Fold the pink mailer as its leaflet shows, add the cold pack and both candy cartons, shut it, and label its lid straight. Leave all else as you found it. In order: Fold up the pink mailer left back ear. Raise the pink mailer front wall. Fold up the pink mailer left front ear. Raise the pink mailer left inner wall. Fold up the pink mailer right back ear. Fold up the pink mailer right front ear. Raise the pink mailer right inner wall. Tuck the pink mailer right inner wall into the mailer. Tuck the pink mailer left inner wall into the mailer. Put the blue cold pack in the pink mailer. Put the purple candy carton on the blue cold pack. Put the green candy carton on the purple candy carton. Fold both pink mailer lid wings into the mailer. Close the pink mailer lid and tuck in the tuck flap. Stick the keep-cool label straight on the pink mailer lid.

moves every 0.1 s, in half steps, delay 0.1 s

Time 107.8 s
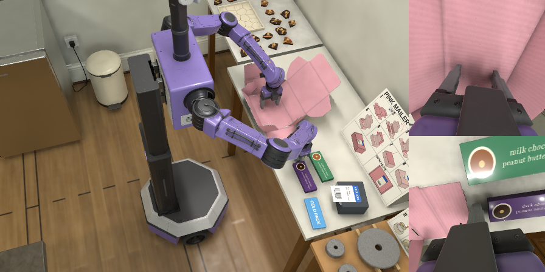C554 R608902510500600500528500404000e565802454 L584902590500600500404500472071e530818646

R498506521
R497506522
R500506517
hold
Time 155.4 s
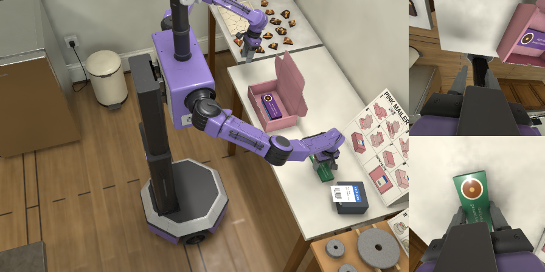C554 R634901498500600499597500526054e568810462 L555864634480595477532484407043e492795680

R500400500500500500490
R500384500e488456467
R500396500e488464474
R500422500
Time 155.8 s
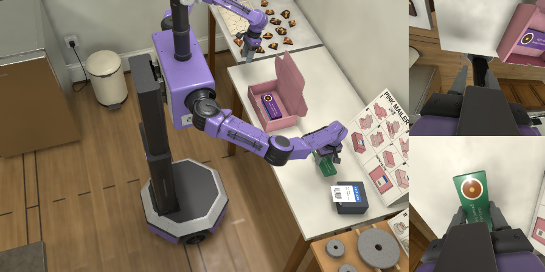C554 R634887498500600499597500526054e567804458 L555864634480595477532484407043e492795680

R502452499
R500478500
hold
R500496500
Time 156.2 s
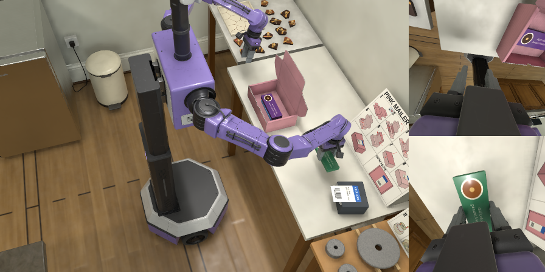C554 R634879498499600499597501526054e566801455 L556864634480595477532484407043e492794680

hold
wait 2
R454490535
R407480569
R366472598500498500500
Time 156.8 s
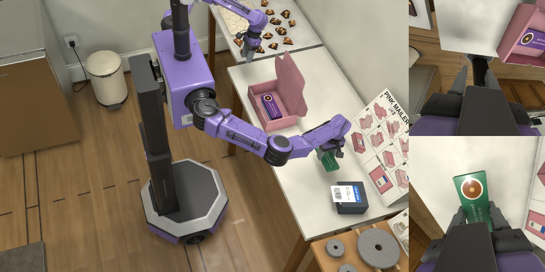C554 R634878499500600499597501526054e566800455 L556864634480595477532484407043e492794680

R353468607e485480476
R354470612e498484494
R364474616e509488516
R383480624e528486544
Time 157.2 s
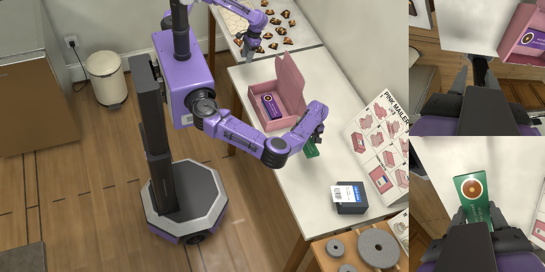C554 R612874515501600499596500526054e563797451 L555864634480595477532484407043e492794680

R403486635e543492571
R427492649501498502500
R447498659
R462504666e551504642
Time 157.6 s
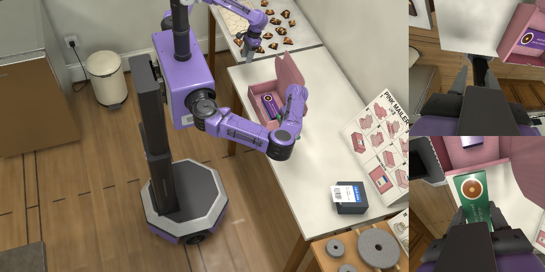C554 R594871539500600499596501527054e571794465 L555864634480595477532484407043e492794680

R471508669e540508650
R474510669e528514658
R476514662e512516650
R479532636e502528633
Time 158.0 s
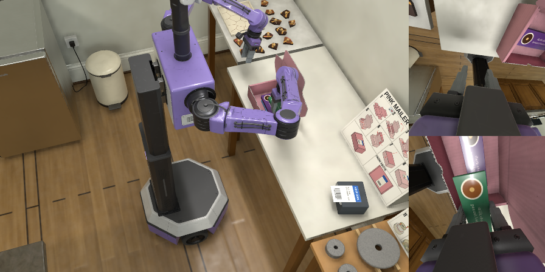C554 R590872563499600499596501527054e576795483 L555864634480595477532484407043e492795680

R484554602e494540602
R491578559e491550562
R496588525e491552539
R501582504e493546518
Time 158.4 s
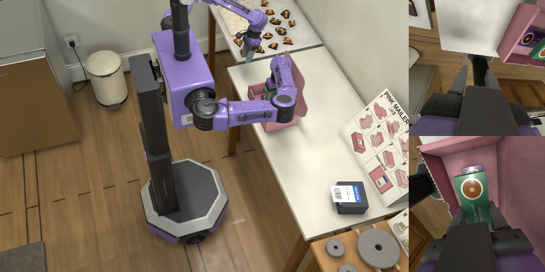C554 R586879582499600499596501527054e576801502 L555864634480595477532484407043e492794680

R502564499e494536509
R502542499
R500522500
hold
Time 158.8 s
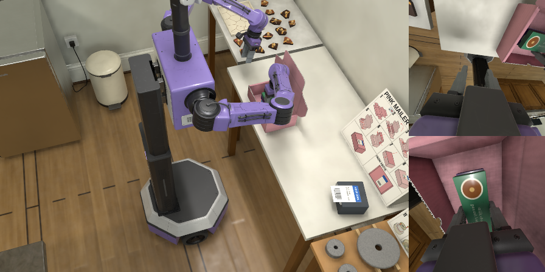C554 R586891583499600500596501527054e575807505 L555864634480595477532484407043e492795680

R502504499500500500518
hold
hold
hold
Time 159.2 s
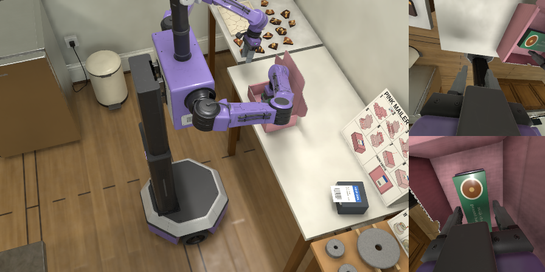C554 R587892583500600499596500527072e575808505 L555864634480595477532484407043e492795680

hold
hold
hold
R499498498
hold
hold
R499500498
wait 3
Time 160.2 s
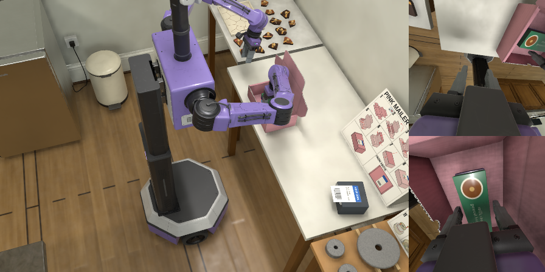C554 R586892582500600500596501527072e575808505 L555864634480595477532484407043e492795680

R500450500 L516464491503530488500
R500406497500504500493e508450481 L534426482505562474503
R499380486504520505500 L550394473507588462500
R493398468506538511485 L554384465509596461500e530470487
R492434446509564518500 L556386458508598464500
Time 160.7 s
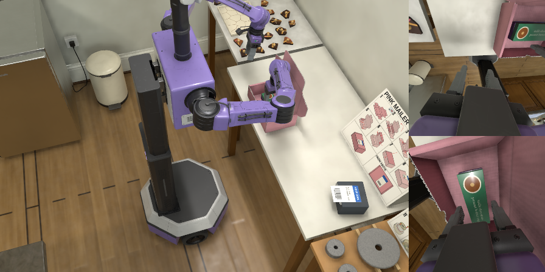C554 R587881582499600500597501525065e576802502 L560855632486598483506484401046e494791680

R489464431512586523485 L557390450509600468500
R490486420514600529500e496488384 L559396441509602476500
R489494416516608531486e487496372 L560402430510602483500
R488498414516608531500e478504370 L563408421510602490500
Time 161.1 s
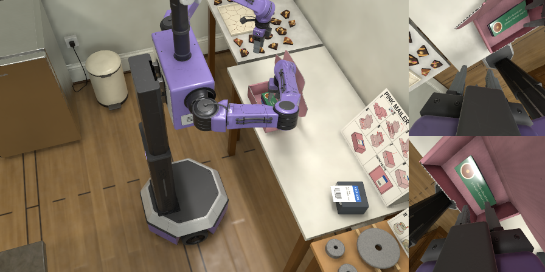C554 R585873573491599509598511485036e577795488 L569837625498600492450492414046e501786676

R491498414516610531487e468502370 L567416413509598496500
R492498416516608531500e458500369 L574430412509584498500
R495498419517606530492e447502375 L581446415506568498500
R496512431515592526500e449506398 L590470420505544496500
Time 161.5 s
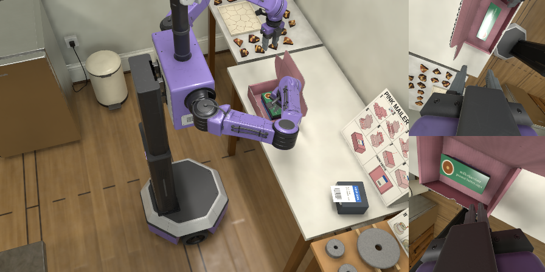C554 R584872557485595528563531429000e570796462 L581822610499600499409499458046e520779661

R499528446511574522500e458516427 L595490427502526496500
R503548468508546514500 L589514436
R506562485 L579532451
R506558495501508502500 L556552468500500497500e537534450
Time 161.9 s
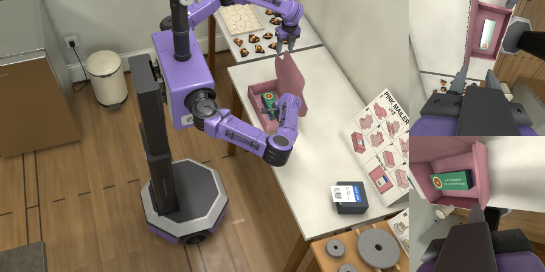C554 R583876549488591539528541413000e565797453 L594819599500600501404500473046e529779650

R503546500 L535566484e520546477
R501526502 L515572494
R498512501 L504568499
L501550502
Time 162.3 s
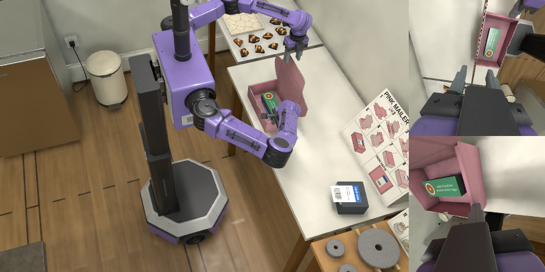C554 R584883549488591541524543413000e565800453 L602828594501600501404501473046e534785643

L504530502500498500460
L503512500500498500460
L503502500500500500460
hold
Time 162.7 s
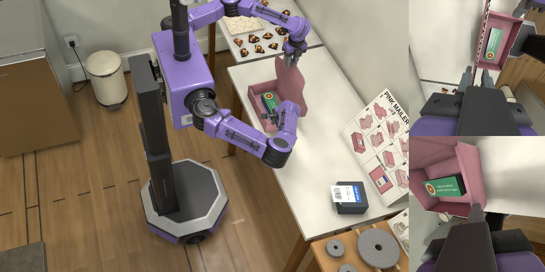C554 R584883549488590541524543413000e565800453 L602835594501600501404501472010e534788644

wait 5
L503498500
hold
hold
hold
L506500501506500481500
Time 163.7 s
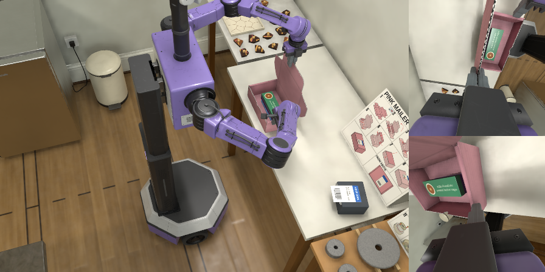C554 R584883549488590541524543413000e565800453 L602835595501600501404501473007e534788644

L508502501511500462500e480508537
L511506504517500440500
L511512504521500424500e466520558
L515518506524502415500e465532556
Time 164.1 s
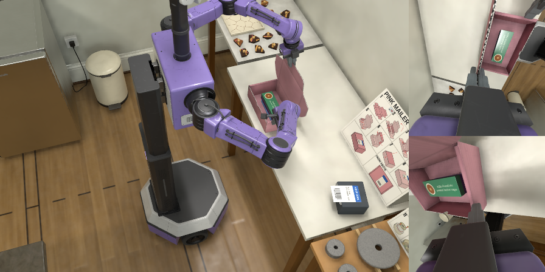C554 R584883549489590541524543413000e565800453 L603835595522597507407523473007e532789648

L518526507527502410500e469540548
L522536509526502408500e478546534
Re501506502 L524542509527502410500e484554519
L524546509527502415500e494558505
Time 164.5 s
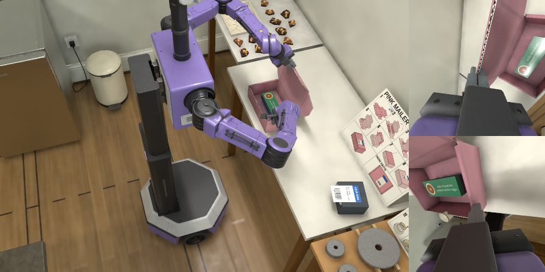C554 R584883548489590542524543413000e565800453 L605838595566572520430569480007e527794656

L524546509524500422500e499564496
L527546510522500429500
L527548510519500436500e512548476
L527546510519500438500e522530463
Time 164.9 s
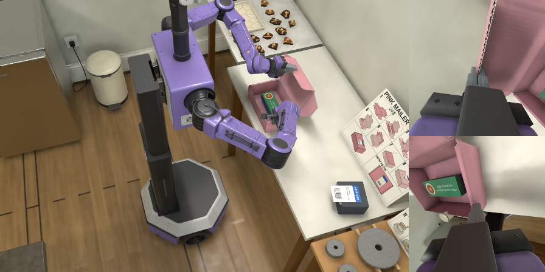C554 R584883548489590541524543413000e565801453 L609844596590534526467594491007e526803657

L524544509519500441500e530520453
L522540509518500447500e530518450
L519534508515500454500e531512447
L513524508510500467500e527506452
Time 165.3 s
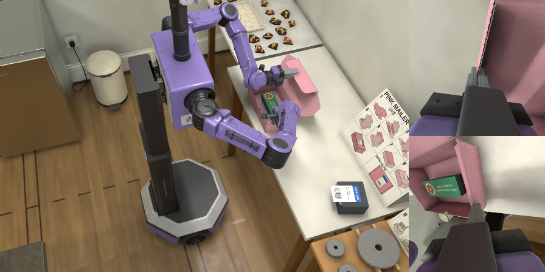C554 R584883548489590541524543413000e565801453 L613850597596498528502600501007e531809648

Le519496468
L500500503501500504500e512468489
L490486500494500525500e506434505
L479472496488500541500e504400512
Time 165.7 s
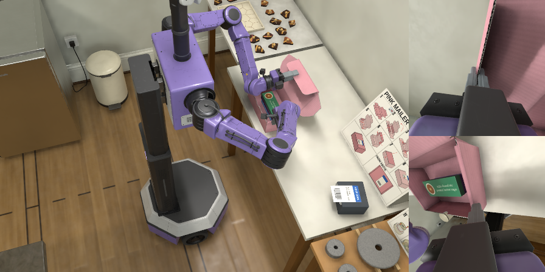C554 R584883548489590541524543413000e565801453 L613851597596492527508600503007e533808645

L469464496487498552500e493386520
L462462493485498556500e484390522
L458462491484498559500e472406533
L457464489485500556500
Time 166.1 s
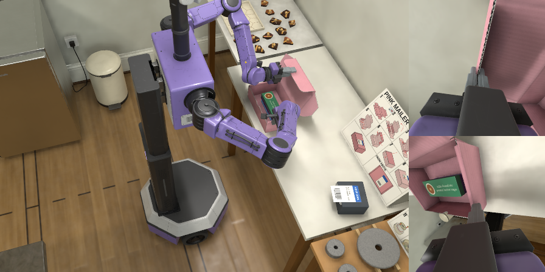C554 R584883548489590541524543413000e565800453 L608846596594520527481598495007e533791647

L460468490485500554512
L467476492489500543500
L471480492491500532510
L470480490494500519500
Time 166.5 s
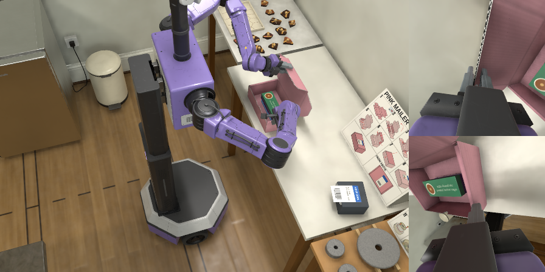C554 R584883549489590541524543413000e565801453 L601841595585547525455588488029e528780652

L463476488
L455470486499500506500
L449468485e490478503
L456472488e491482504
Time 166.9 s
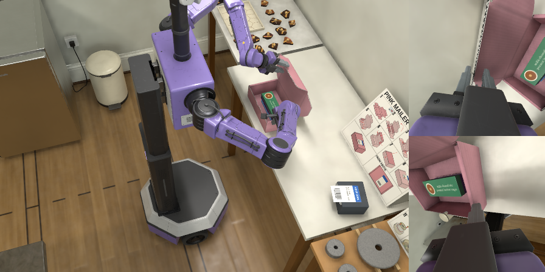C554 R584883549488590541524543413000e565801453 L595836592582553524449585486029e526776653

L470480493
L486488495
hold
hold
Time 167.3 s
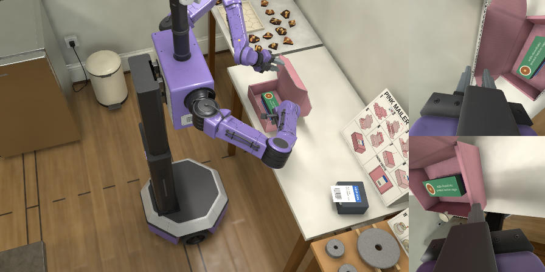C554 R584883549489590541524543413000e565801453 L589833591581553524449585486029e524773653

hold
L501502502
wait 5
L502502499
hold
hold
L503502500
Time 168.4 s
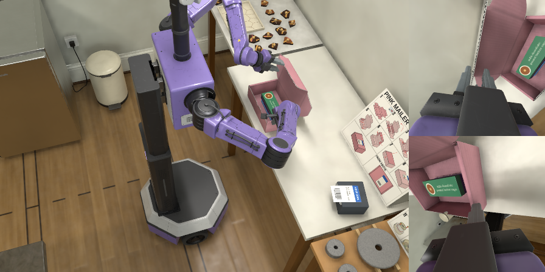C554 R584883549489590541524543413000e565801453 L589833591581553524449585486029e525773653

hold
hold
R498476481 L488502544486504518504
R499442466497496500510 L472500586473506538508e394514612
R508412454499486496506 L458496624462508553500e345526643
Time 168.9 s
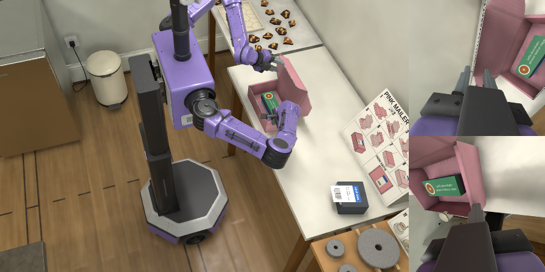C554 R584882547488590541524543413000e565801453 L589834593579557522445582484037e524773654

R517398460503472490505 L449492633456510558504e333536627
R535404466507450482500 L451492631456512558500e345540596
R554414472512428476516 L462494620456512558500e372536566
R572422476516412471500 L483502605456510558500e419532538
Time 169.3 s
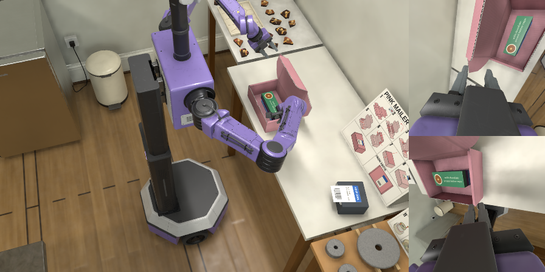C554 R587867541487590541541542419020e559796446 L581833615557582502422555472041e499778675

R581426482517404470508 L505512591457510557500
R582424483518402467500 L531524572458510554500
R581426485518400467508e525492534 L553534555461510551500
R581426485518400467500e531498542 L571542539463508548500
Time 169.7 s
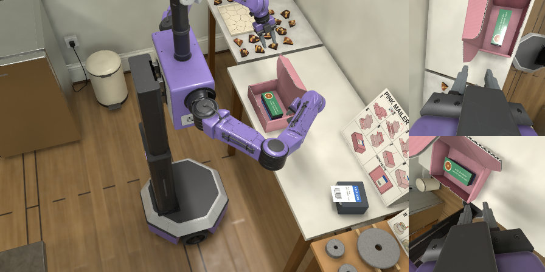C554 R600854537481589541582537456036e561794447 L582835629529593479408521468041e490782680

R581428485518402467506 L579548526468508544500
R580440493517410470500 L573556511472506536500
R576456508515424474500 L557562500479506528500
R570486533508448481500 L535568486486502518500e563542461
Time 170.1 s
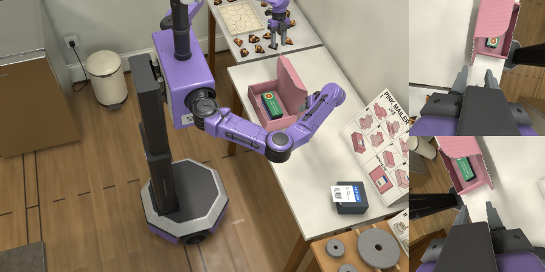C554 R613843535476589538597523509042e566793454 L594843633504592461405492471041e507784672

R558512554504470489500 L519570478493500510500e540540473
R534542559 L506566475
R513560555 L502554476
R494572542 L500534483500500500500
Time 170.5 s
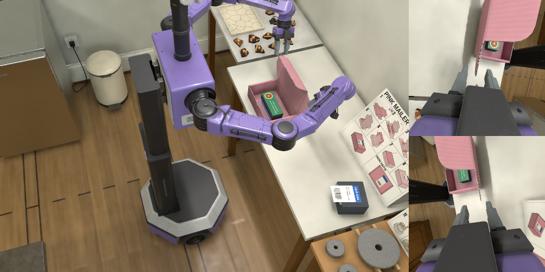C554 R622846544474589536595517528042e573795469 L597855630498590456405484472041e517791666

R485574534 L499516488
R484558522
R489536516500500497460 L499502498500500500460
R495516506499500498460 L498500501
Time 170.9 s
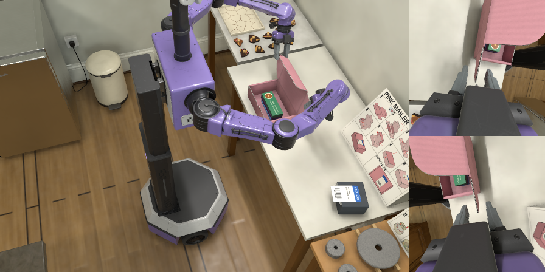C554 R620856548474590536595516527042e574798471 L597857628498590456405484473041e517792666

R498506501499500498470
R499502498500502500500
hold
hold
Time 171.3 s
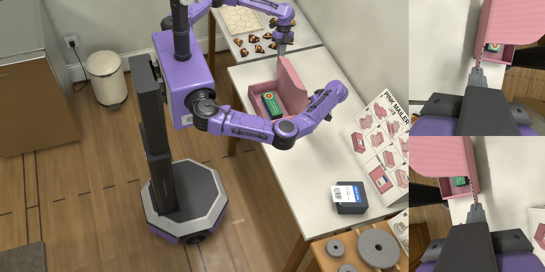C554 R620857549475590536595516527002e574799471 L597857628498590456405484473002e517792666

hold
R489500498496526498500e491496472 L489498496504472499500
R475498496490554497500e479490446 L477496490508444501500
R459496498486588495500 L466494481514412502500e433458545
R448494504484608495500 L458492471515394504500e435444536
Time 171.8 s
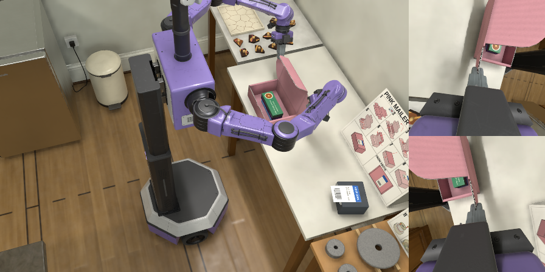C554 R619857549479590537597516517002e572798468 L596857628503591458409485462002e514791668

R444496512484616492500 L460494460517386502500e452436519
R444498519486618491500e486438478 L463494453517384500500e476418495
R445502523489612486500e496436501 L466498448517388492500
R448506527496606481500e506440525 L468504447515394486500
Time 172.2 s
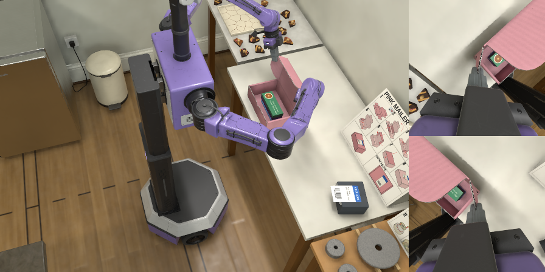C554 R610855550507594534589510455002e568792458 L590856623524594475449491415002e505781673

R448510527499598476500e515454544 L471508447513404480500
R455512526502590476500 L476510451509414478500
R461514524508578477500 L479512456508426477500
R466516521511562474500 L481516464505440474500
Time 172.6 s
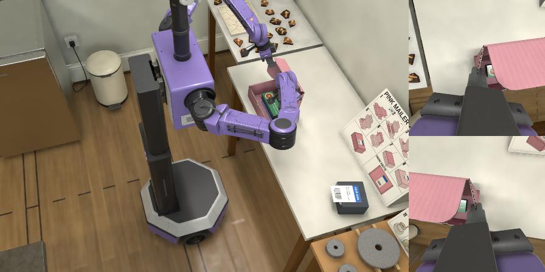C554 R602856554535592520550500414002e569783463 L584856614541591502504500400002e509767665

R467522512512544469500 L478520471506456468500
R464528502513526460500e515512536 L472528479509476461500e540504463
R462534493514512455500e513530528 L465534484511488454500e543526471
R460542490515504449500e516548528 L460542487515498449500e551550475
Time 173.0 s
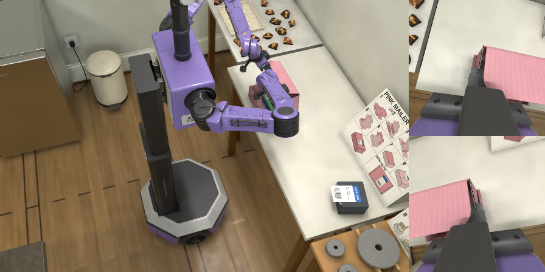C554 R595860556558580513522501402002e573782473 L580860609556580520534500406002e518763654

R462546489515500446500e519562538 L462546489515500446500e557584483
R466548491515500446500e517578547 L467550490515500446500e556624495
R470546493515500449500e511596539 L472548489513500448500e537666520
R478540497514500455500e504602529 L478544491511502454500e508680537
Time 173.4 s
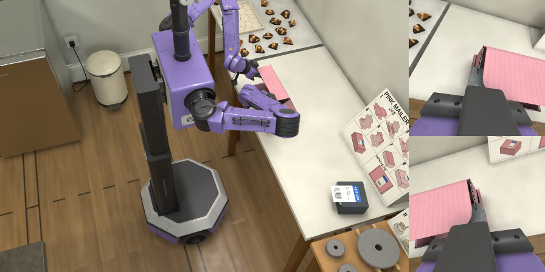C554 R590866555577561519522503402002e575790477 L575865607575561526534498406002e525773652

R483532498510500463500e497596512 L481536494509502466500e484664542
R487522500506500475500e492576503 L488528497508500477500e477620532
R490514500504500485500e492554496 L489518498505500486500e480576517
R494506499501500492500 L494512499502500493500e489538508
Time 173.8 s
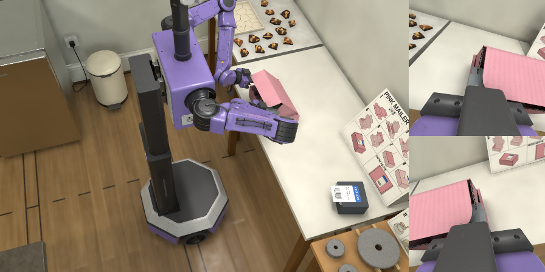C554 R587872554589541522522505403002e575805481 L572871606587540529533496406002e526799658

hold
hold
R501500502
hold
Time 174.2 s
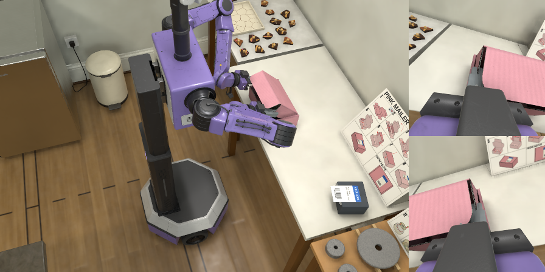C554 R586873554590537523523505403002e574809480 L572872606589536529533495406002e524804659

L500500500500500500500
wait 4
L500500500500500500513
hold
hold
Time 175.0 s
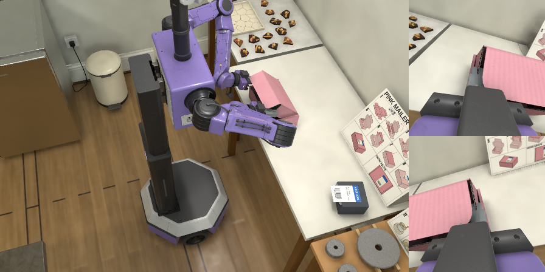C554 R586873554590537523523505403002e574809480 L572872606588537529533495406011e524804659

hold
L486496495
L463488488501502502500e484524512
L443482490e471532524
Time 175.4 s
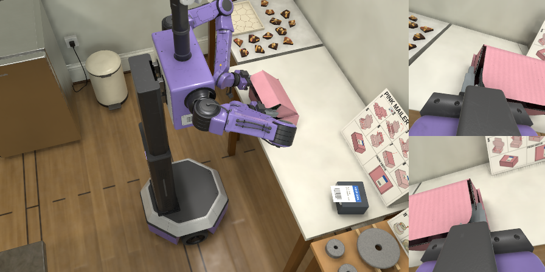C554 R586873554590538523523505403002e574809480 L571872606588537529533495406015e524804659

L436478505e460528533
L445480533501500502500
L463486568504500505500
L494490589512500516500
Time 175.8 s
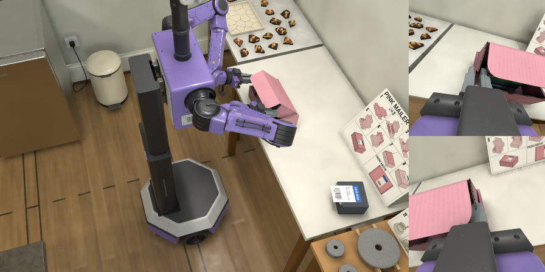C554 R586873554590538523523505403002e574809480 L561869607588538529532496405015e519808664

L528490594521502534500
L557484587531502554500
L575474574540506570500
L578464554541512579511
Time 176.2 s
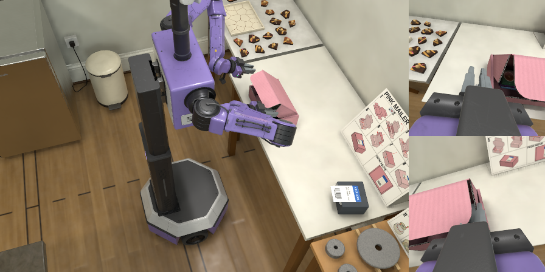C554 R586873554590538523523505403002e574809480 L565867622580550533530514406015e513791670

L571456532538522581500e496380465
L555448507529536583525e489402468
L537440482521548582500e485424474
L520436460512560583522e488440477
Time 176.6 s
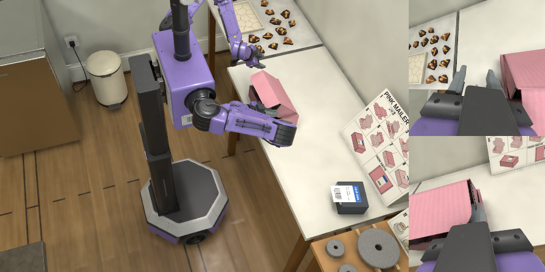C554 R586873554590538523523504403002e574809480 L577859627553576536499543410048e511768664

L511436444505566581500e499458476
L507444430499570578510e518480474
L507454415493572575500e536500468
L507470400484574572500e556520461
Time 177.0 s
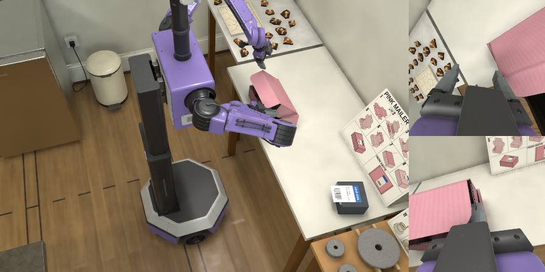C554 R586873554590538523523504403002e574809480 L579851619530592525455536418080e511763661

L510484383476576568500e571538452
L510496373468574564500e580552443
L510504370464570559500e584564432
L507514382465562551500e577566430
